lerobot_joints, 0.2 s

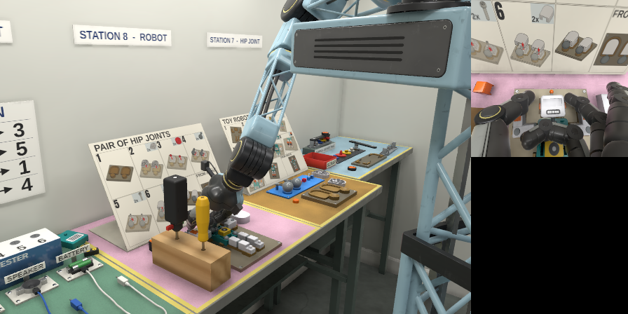R joints 10 91 32 121 8 -66 42, 556 247 50, 60 22 -77, 36 -93 2, 56, tips 0 -40 176, 30 110 169, 0 39 178, -30 -25 119. Torso joints 818. Camera -384 599 510, 87 -42 -27, -43 -90 1
{"j1.pos": 10.4, "j2.pos": 90.9, "j3.pos": 31.9, "j4.pos": 121.3, "j5.pos": 8.0, "j6.pos": -66.0, "j7.pos": 42.3, "grip.pos": 36, "thumb_x.pos": 0.0, "thumb_y.pos": -39.9, "thumb_z.pos": 175.7, "index_x.pos": 30.3, "index_y.pos": 109.8, "index_z.pos": 168.6, "middle_x.pos": 0.0, "middle_y.pos": 39.0, "middle_z.pos": 178.1, "ring_x.pos": -30.3, "ring_y.pos": -25.2, "ring_z.pos": 118.8, "t1.pos": 818.1}

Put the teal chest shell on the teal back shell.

{"j1.pos": 10.8, "j2.pos": 89.4, "j3.pos": 32.3, "j4.pos": 122.8, "j5.pos": 8.6, "j6.pos": -66.1, "j7.pos": 42.2, "grip.pos": 37, "thumb_x.pos": 0.0, "thumb_y.pos": -40.1, "thumb_z.pos": 175.5, "index_x.pos": 30.3, "index_y.pos": 109.3, "index_z.pos": 168.6, "middle_x.pos": 0.0, "middle_y.pos": 39.4, "middle_z.pos": 177.8, "ring_x.pos": -30.3, "ring_y.pos": -25.2, "ring_z.pos": 118.6, "t1.pos": 818.1}
